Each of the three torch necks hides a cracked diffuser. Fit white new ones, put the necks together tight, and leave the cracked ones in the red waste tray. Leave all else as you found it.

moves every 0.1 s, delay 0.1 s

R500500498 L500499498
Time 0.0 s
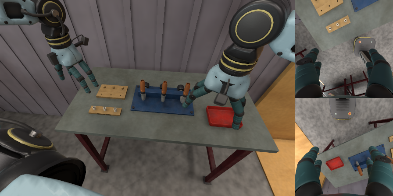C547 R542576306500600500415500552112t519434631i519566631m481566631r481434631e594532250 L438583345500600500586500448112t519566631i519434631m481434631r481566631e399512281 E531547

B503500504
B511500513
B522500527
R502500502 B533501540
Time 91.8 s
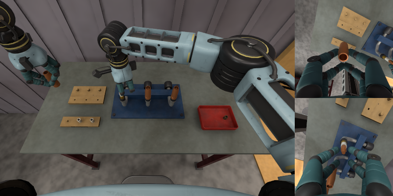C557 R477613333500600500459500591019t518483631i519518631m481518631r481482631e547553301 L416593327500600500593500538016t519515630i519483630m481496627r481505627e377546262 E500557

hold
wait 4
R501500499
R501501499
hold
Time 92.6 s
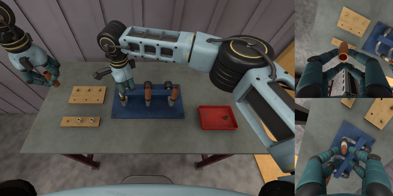C557 R477613333500600500451500587019t518483631i519518631m481518631r481482631e547553301 L416593327500600500593500538016t519515630i519483630m481496627r481505627e377546262 E500557

hold
hold
hold
Rt500506499i500496500m500496500r500505500
hold
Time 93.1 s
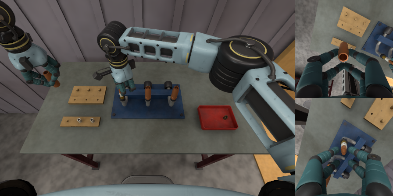C557 R477614333500600500451500587019t518483631i519518631m481518631r481482631e547553301 L416593327500600500593500538016t519515630i519483630m481496627r481505627e377546262 E500557

R502499498500502500500t500506500r500505500
R502499498500506500500t500504500i500496500m500496500r500505500
R502499496500518500500t501499500i500496500m500496500r500504500
R503499494500532500500i500501500m500496500
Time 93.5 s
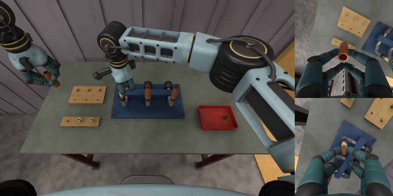C557 R477613333500600500454500589010t518488631i519514631m481513631r481488631e547553301 L416593327500600500593500538016t519515630i519483630m481496627r481505627e377546262 E500557

R503500491500550500500t500513494i500484493m500485493r500516492
R502500489500563500500t500524488i500470482m500471482r500530481
R500499487501572500500t500530481i500460470m500464471r500536470
R498499488501576500500t500528483i500462472m500468475r500532474
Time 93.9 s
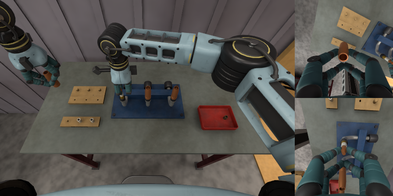C557 R477614331500600500505500600006t518490630i519512630m481506628r481496628e548553301 L416593327500600500593500538016t519515630i519483630m481496627r481505627e377546262 E500557

R496499489500578500500t500526484i500463473m500470477r500531476
R494499490500578500500t500526485i500463474r500530477
R492499492500578500500
R491499494500578500500
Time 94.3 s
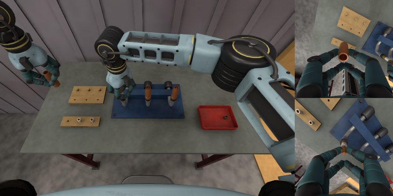C557 R476614327500600500578500563005t518490630i519511630m481506628r481496628e548553302 L416593328500600500593500538016t519515630i519483630m481496627r481505627e377546262 E500557

R490499496500579500500
R490499499501579500500t500525486i500464475m500471479r500529478
R490499502501579500500t500525485i500465475
R491499504501578500500 Lt500472485i500545464
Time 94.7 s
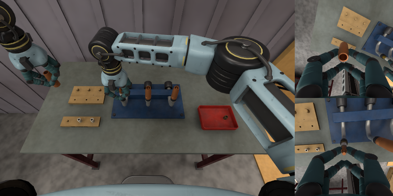C557 R472614326500600500599500483005t518490630i519511630m481506628r481496628e545553301 L416593327500600500593500538016t519515630i519483630m481496627r481505627e378546262 E500557

R492499506500578500500
R494499508500578500500
R496499509500578500500
R498499510501579500500
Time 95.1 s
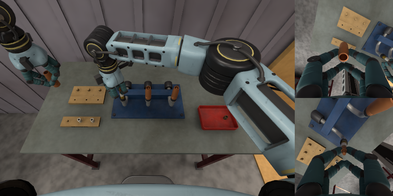C557 R469614329500600499552499415005t518490630i519511630m481506628r481496628e541553300 L416593327500600500593500538016t519515630i519483630m481496627r481505627e378546262 E500557

R501499511501579500500
R503499511501578500500
R506499510500578500500
R508499509500578500500e497504500
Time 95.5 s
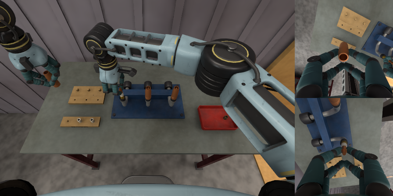C557 R469614332500600500470500404005t518490630i519511630m481506628r481496628e538553299 L416593327500600500593500538016t519515630i519483630m481496627r481505627e377546262 E500557

R510499507500578500500e501505501
R512499505500578500500
R512499503500574500500
R511499501500566500500
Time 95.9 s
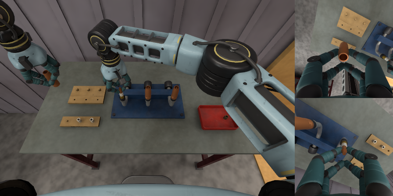C557 R471613335500600500409500459005t518490630i519512630m481506628r481496628e539554299 L416593327500600500593500538016t519515630i519483630m481496627r481505627e377546262 E500557

R508499500500546500500
R505499499500526500500
hold
L501499499
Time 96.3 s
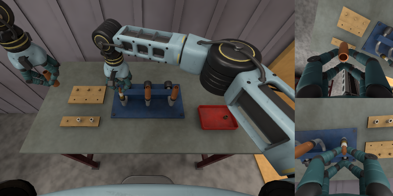C557 R473613336500600500400500507005t518490630i519511630m481506628r481496628e541554300 L416593327500600500593500538016t519515630i519483630m481496627r481505627e377546262 E500557

hold
hold
R501499499500499500500t500519490i499471483m500477485r500523485
R500499499500496500500t500507497i500489496m500492496r500508496
R498499499500484500500t500499500i500501500m500501500r500499500
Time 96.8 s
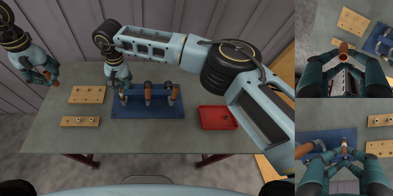C557 R473613336500600500400500508006t518490630i519512630m481506628r481496628e541554300 L416593327500600500593500538016t519515630i519483630m481496627r481505627e377546262 E500557

R496499498500469500500t500497500i500503500m500503500r500497500
R494499497500450500500t500496500i500505500m500504500r500496500
R492499495500436500500
R491499493501427500500i500502500
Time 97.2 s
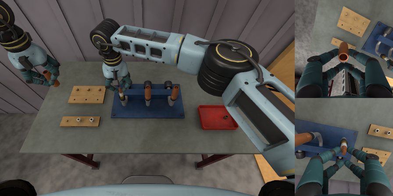C557 R472613336500600499404500473013t519486630i519515630m481509628r481492629e540554299 L416593327500600500593500538016t519515630i519483630m481496627r481505627e377546262 E500557

R492499490501423500500t500498500m500504501r500494501
R494499489500422501500i500501500m500505502r500493502
R496499488500421500500t500498500m500506502r500493502
R499499487500421500500r500495502
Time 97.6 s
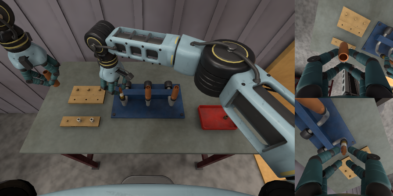C557 R469613333500600500455500411017t519484630i519517631m481513630r481487630e538554299 L416593327500600500593500538016t519515630i519483630m481496627r481505627e377546262 E500557

R501499486500421500500t500499501m500503501
R504499486500421500500m500502501
R506499487500421500500r500499500
R509500489500421501500r500499500
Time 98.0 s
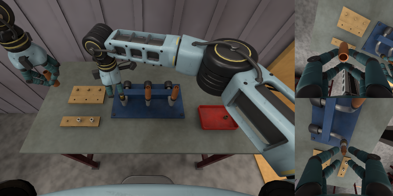C557 R469613329500600500538500408019t519482631i519517631m481517631r481483631e539553299 L416593327500600500593500538016t519515630i519483630m481496627r481505627e377546262 E500557

R511500491500421500500
R512500493499421500500
R513499495500421500500
R513499497499421500500
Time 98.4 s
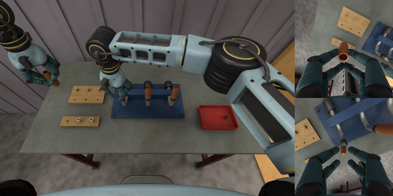C557 R471613327500600500595500469019t519482631i519517631m481517631r481483631e543553300 L416593327500600500593500538016t519515630i519483630m481496627r481505627e377546262 E500557

R514499500500421500500
R513499503500421500500
R512499505500420500500
R510500508500420500500
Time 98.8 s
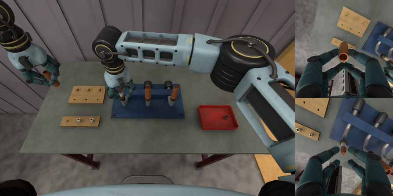C557 R475613327500600500585500552019t519482631i519517631m481517631r481482631e547553301 L416593327500600500593500538016t519515630i519483630m481496627r481505627e377546262 E500557

R508500509500420500500
R506500510500421500500
R503499511500422500500
R501499510500426500500
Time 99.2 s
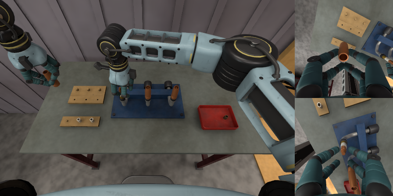C557 R477613330500600500516500599019t519482631i519517631m481517631r481482631e549553301 L416593327500600500593500538016t519515630i519483630m481496627r481505627e377546262 E500557

R499499509500433500500
R499499505500453500500
R500499502500473500500
hold
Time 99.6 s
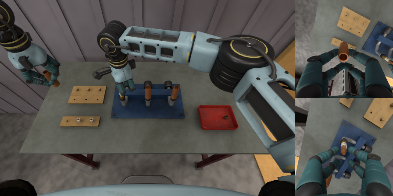C557 R477613333500600500451500587019t519482631i519517631m481517631r481482631e547553301 L416593327500600500593500538016t519515630i519483630m481496627r481505627e377546262 E500557

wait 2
R501500499
hold
Rt500506500i500496501m500495500r500505500
R501499499500501500500
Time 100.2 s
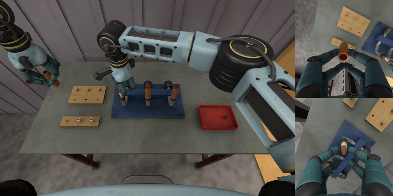C557 R477613334500600500446500584019t519483631i519517631m481517631r481482631e547553301 L416593327500600500593500538016t519515630i519483630m481496627r481505627e377546262 E500557

Rt500506500i500496500m500495500r500505500
R501499498500503500500t500504500i500495500m500495500r500505500
R502499498500506500500t500505498i500494498m500494498r500506498
R502499496500517500500t500513494i500482492m500483492r500517492
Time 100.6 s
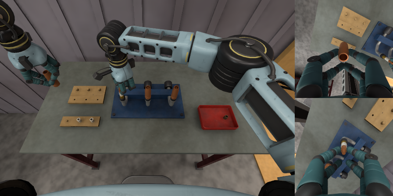C557 R477613334500600500447500585009t519488632i519513631m481511631r481488631e546553301 L416593327500600500593500538016t519515630i519483630m481496627r481505627e377546262 E500557

R503499494500530500500t500519489i500472483m500474484r500526484
R503499492500547500500t500518490i500474485m500479487r500521487
R503499489501560500500t500518491i500473485m500480488r500520488
R501499488501568500500t500522489i500470482m500476485r500524485
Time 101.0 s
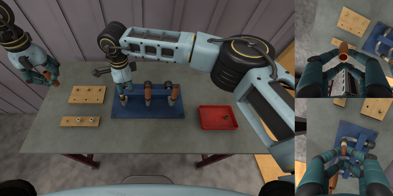C557 R477613332500600500479500598006t518489630i519511630m481505628r481495628e547553301 L416593327500600500593500538016t519515630i519483630m481496627r481505627e377546262 E500557

R499499488500572500500t500524487i500467479m500473482r500527482
R497499488500573501500i500466478m500473481
R495499489500574501500i500467479
R493499491500574500500t500523487m500474482r500526482
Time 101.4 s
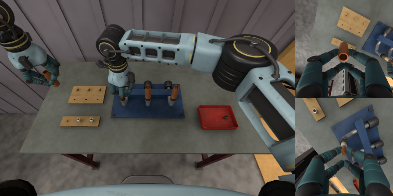C557 R477613329500600500553500585005t518490630i519511630m481505628r481495628e548553302 L416593327500600500593500538016t519515630i519483630m481496627r481505627e377546262 E500557

R492498493500574500500
R491498495500574500500
R490499497500574500500t501522488i500468480m500474483r500525483
R490499500500574500500
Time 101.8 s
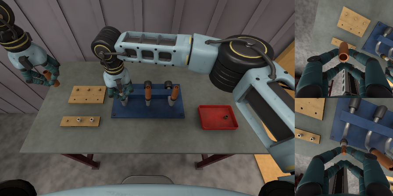C557 R474613326500600500598500521005t518490630i519511630m481505628r481495628e547553301 L416593327500600500593500538016t519515630i519483630m481496627r481505627e377546262 E500557

R490499502501574500500
R491499504501574500500
R492499506501574500500
R494499508500574500500
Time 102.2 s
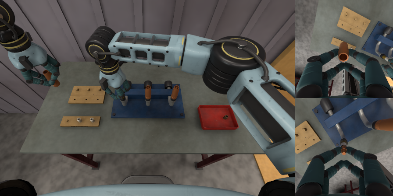C557 R470613327500600500583500444005t519490630i519511630m481505628r481495628e543553301 L416593328500600500593500538016t519515630i519483630m481496627r481505627e378546262 E500557

R496498509500573500500
R498498509500570500500
R500499509501562500500
R501499506501544500500
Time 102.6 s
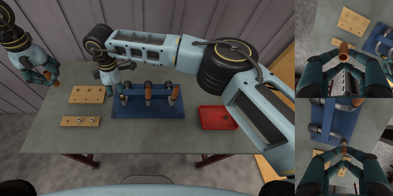C557 R468613330500600499519499402005t519490630i519511630m481505628r481495628e539553299 L416593327500600500593500538016t519515630i519483630m481496627r481505627e378546262 E500557

Ri500469480m500475484r500524484
R502498500500510500500
hold
hold
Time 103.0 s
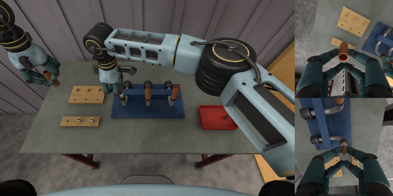C557 R468613332500600500490500401005t519490630i519511630m481505628r481495628e538553299 L416593327500600500593500538016t519515630i519483630m481496627r481505627e377546262 E500557

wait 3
R502499499500501499500t500528483i500460469m500467473r500533474
R502499499500504499500t500530481i500458466m500465470r500534471
R503499501500517500500r500535471
R503498504500532500500
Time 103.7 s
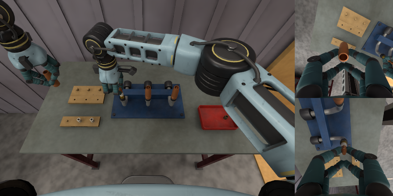C557 R468614332500600500488500401005t519490630i519511630m481505628r481495628e538553299 L416593327500600500593500538016t519515630i519483630m481496627r481505627e377546262 E500557

R504498505500544500500
R505498506500550500500
R506498505501550500500e498504500
R507498504501549500500
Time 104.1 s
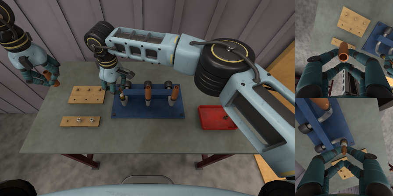C557 R469614333500600499451499413005t519490630i519511630m481505628r481495628e538553299 L416593327500600500593500538016t519515630i519483630m481496627r481505627e377546262 E500557

R507498503500546500500
R507499502500542500500
R507498501500538500500
R506498501500533500500
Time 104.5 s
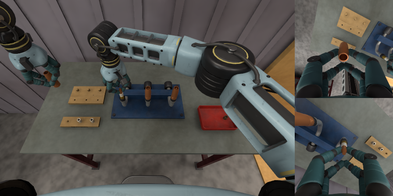C557 R470614335500600500414500448005t518490630i519511630m481505628r481495628e539555299 L416594327500600500593500538016t519515630i519483630m481496627r481505627e377546262 E500557

R505498500500523500500
hold
hold
hold
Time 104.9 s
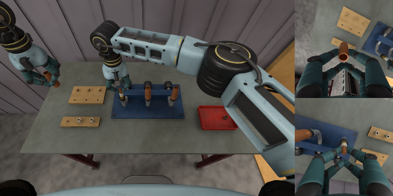C557 R472614336500600500403500475005t518490630i519511630m481505628r481495628e540555299 L416594327500600500593500538016t519515630i519483630m481496627r481505627e377546262 E500557

hold
Ri500458465
Rt501523487i500465476m500472479r500528479
R501498499500498500500t500508496i500487494m500489494r500511494
R500498499500496500500t500499500i500501500m500501500r500499500
R500498498500494500500t500497500i500503500m500503500r500497500
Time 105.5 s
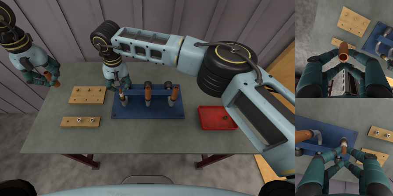C557 R472614336500600500403500475007t518489630i519512631m481505629r481495628e540555299 L416594327500600500593500538016t519515630i519483630m481496627r481505627e377546262 E500557

R500497498500493500500t500495500i500505500m500505500r500495500
R500490498t500487500i500513500m500514501r500486501
R502480498i500511500m500514502r500486502 L503499499
R509466498500498500500t501493500i500507500m500512502r500488502 L512498498
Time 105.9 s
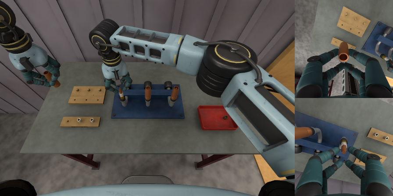C557 R471613336500600500405500469024t518480631i519520631m481514629r481486629e539554299 L416594327500600500593500538016t519515630i519483630m481496627r481505627e377546262 E500557

R519458498500498500500m500507501r500493501 L524498498500499500500
R537466499500497500500r500496501 L543498499500497500500
R554479499500497500500 L560498499500496500500
R566491499499496500500 L572497499500495500500
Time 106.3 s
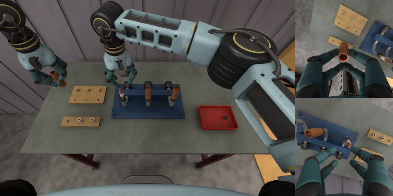C557 R478602336500600501406500466032t519476631i519524631m481523631r481477631e545549301 L424594327500600500592500539016t519515630i519483630m481496627r481505627e379546265 E500557

R571497499499496499500m500501500 L577497499500495500500
R572499498499496499500r500499500 L577497499500495500500
R572500497499496499500 L577498498501495500500
R571500497499496499500 L577498498501495500500
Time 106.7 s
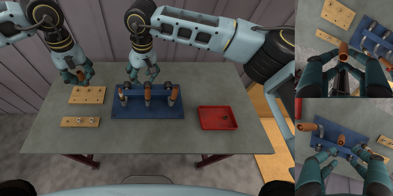C557 R498600335499600501407500462032t519476631i519524631m481524631r481476631e565549301 L447593327499600499590501544016t519515630i519483630m481496627r481505627e386545278 E500557

R572500497499495499500 L575499498501495500500e548493541
R572500498499495499500 L565504498500496500500e545495534
R572500498500495500500 L552511498500496499500
R572500498500496500500 L532517498
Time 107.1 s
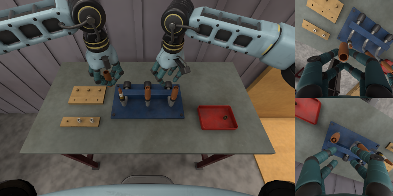C557 R520600335500600500409500458032t519476631i519524631m481524631r481476631e584549297 L469593327499600500587501549016t519515630i519483630m481496627r481505627e400543291 E500557

R571500498500496499500 L516519498
R570500497499496499500 L505514499
R566500497499496499500 L500508499
R557500498499496499500
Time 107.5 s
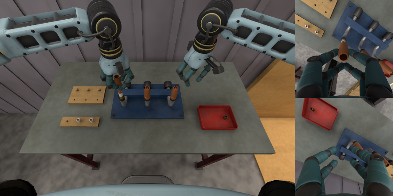C557 R542600335499600501411500454032t519476631i519524631m481524631r481476631e600550287 L475598327500600499586501550016t519515630i519483630m481496627r481505627e406544294 E500557

R545500498
R528500498
hold
L499499499
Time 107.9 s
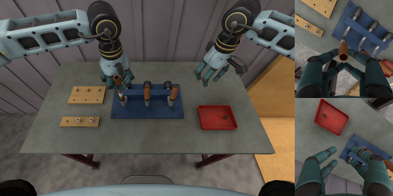C557 R556600334499600500413499451032t519476631i519524631m481524631r481476631e608550279 L475599327500600500586500550016t519515630i519483630m481496627r481505627e405545294 E500557

R500499499
hold
R500499499
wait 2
R499499499 L499499499
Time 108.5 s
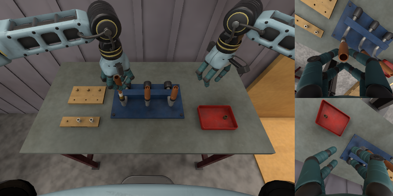C557 R557600334500600500413500451032t519476631i519524631m481524631r481476631e609550279 L475599327500600500586500550016t519515630i519483630m481496627r481505627e406545294 E500557

R498499499 L498500499
hold
hold
hold
L499499498
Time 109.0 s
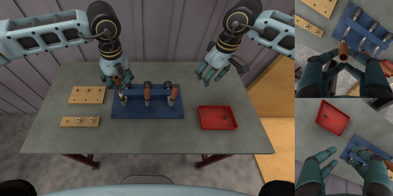C557 R556600334500600500413500451032t519476631i519524631m481524631r481476631e609550279 L475599327500600500586500550016t519515630i519483630m481496627r481505627e405545294 E500557

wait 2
L499502499
L499505499
L499510499
L499512499
L499512498501502500500
